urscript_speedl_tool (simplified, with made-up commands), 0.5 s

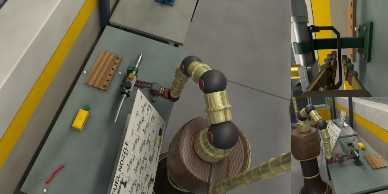R 61 1473 855, -95 2 31, 1 100 -1, 15. Base. Camera 1556, 8 89 45, 100 -9 0

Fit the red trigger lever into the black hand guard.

speedl(in_tool([-0.001, 0.000, -0.018, 0.00, 0.00, 0.00]), a=5)
rq_move(223)
set_base([0.000, 0.000, 0.000])
